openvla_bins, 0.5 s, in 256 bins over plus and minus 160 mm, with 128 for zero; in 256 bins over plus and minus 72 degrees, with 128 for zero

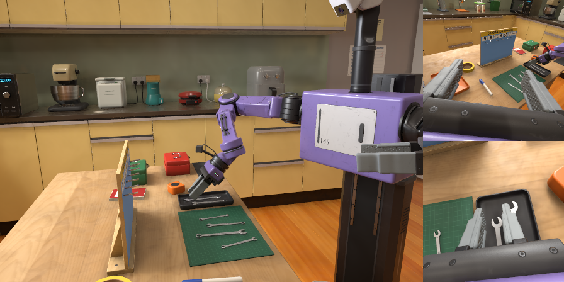R -63 182 1088, -66 75 4, -20 -23 95, 29. L 254 26 507, -87 4 49, 48 -12 87, 94. Base. Camera 1216, -2 -97 -23

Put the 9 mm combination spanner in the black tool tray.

127 71 114 128 128 128 78 128 128 128 128 128 128 255 128 128 128
